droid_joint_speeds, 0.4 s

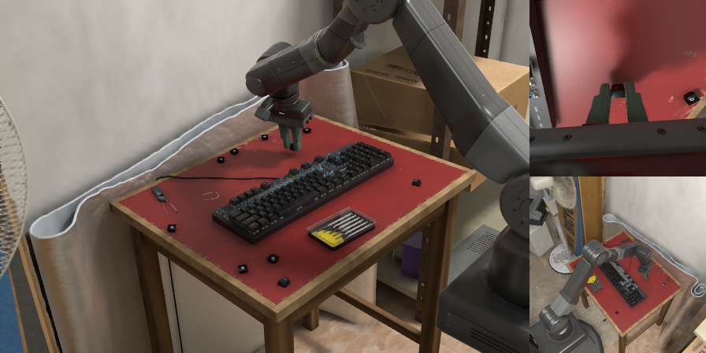R joints -4 54 65 -14 59 88, 691 -66 28, 5 -20 -98, 97 22 0, 18. Torso joints 323. Base. Camera -246 918 710, 63 -60 -49, -71 -71 -5

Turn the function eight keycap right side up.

[0.47, 0.24, -0.65, 1.32, 0.83, -0.91, 0.86, 0.000, 0.000, 0.000, 0.000]
